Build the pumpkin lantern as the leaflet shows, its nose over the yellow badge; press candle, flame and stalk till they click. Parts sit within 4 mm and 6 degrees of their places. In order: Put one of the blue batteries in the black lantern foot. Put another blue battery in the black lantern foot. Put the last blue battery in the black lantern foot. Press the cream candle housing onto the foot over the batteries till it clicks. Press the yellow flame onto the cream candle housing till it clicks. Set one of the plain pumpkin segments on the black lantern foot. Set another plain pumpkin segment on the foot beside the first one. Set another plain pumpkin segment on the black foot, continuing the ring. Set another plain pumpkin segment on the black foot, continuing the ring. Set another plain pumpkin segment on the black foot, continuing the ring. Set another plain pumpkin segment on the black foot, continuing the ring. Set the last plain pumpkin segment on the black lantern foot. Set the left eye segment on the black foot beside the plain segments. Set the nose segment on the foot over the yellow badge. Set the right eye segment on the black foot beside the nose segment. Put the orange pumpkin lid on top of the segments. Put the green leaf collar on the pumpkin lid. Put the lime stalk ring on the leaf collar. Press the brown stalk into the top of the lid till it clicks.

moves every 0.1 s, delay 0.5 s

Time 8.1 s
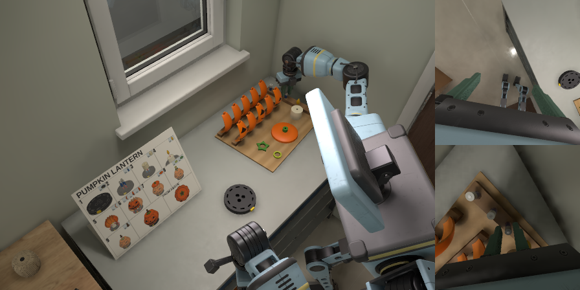C550 R574804585498600499593502536024e628734532 L511742337499600500494500600110e557704278

hold
R500499500
R500493500e501501500
R500485499e504501499
R501477496
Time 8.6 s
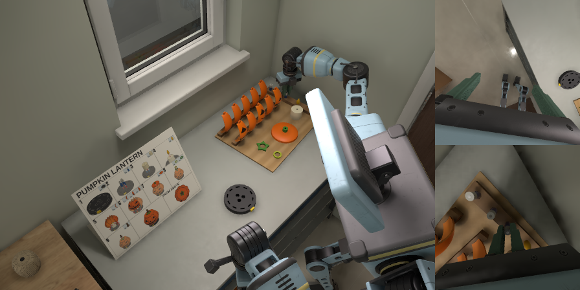C550 R574804585498600499593503536013e628734532 L511742337499600500494500600110e557704278

R502471489500499500500
R503467474500498499500
R502467458500497500500e528490490
R495476446500496500500e527493489
R486486440499495500500e518495492
R477496439499495500500e504498498
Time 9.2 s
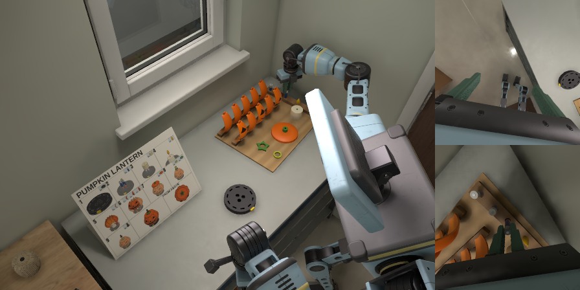C550 R574798585498600499593502536013e630734532 L511741337499600500494500600110e557704278

R470504441499495500500e493501503
R465509443499495500500e484502507
R463510445499494500500e476505510
R462510445499494500500e470505511
R463509445499494500500e462506511
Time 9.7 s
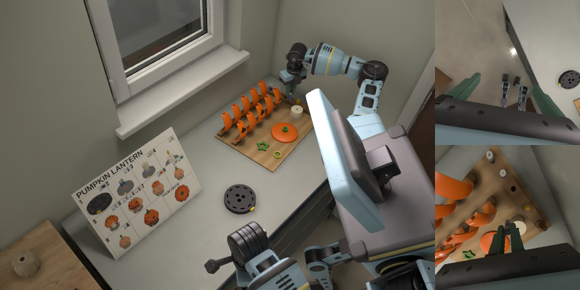C550 R573784561499600500591501542013e642729527 L511741337499600500494500600110e557704278

R464507445500494500500e459511511
R464505445500494501500
R464504444500494501500
R465503443499494500500
R467501443499494500500
